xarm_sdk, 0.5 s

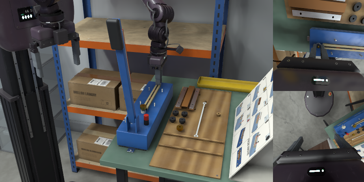R 267 -32 325, 0 0 -100, 0 100 0, 110. L 201 459 83, 0 0 -100, 47 -88 0, 14. Base. Camera 1037 -448 676, -65 60 -46, 69 72 -3
right.set_servo_cartesian([267.4, -32.4, 324.5, -179.8, -0.1, 180.0])
right.set_gripper_position(850)
left.set_servo_cartesian([200.5, 458.7, 83.0, -180.0, -0.2, 28.3])
left.set_gripper_position(104)
base.move(0.0, 0.0, 0.0)

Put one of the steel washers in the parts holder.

right.set_servo_cartesian([267.0, -32.4, 324.8, -179.9, -0.1, 180.0])
left.set_servo_cartesian([211.5, 450.9, 107.9, -179.9, -0.2, 28.4])
left.set_gripper_position(81)
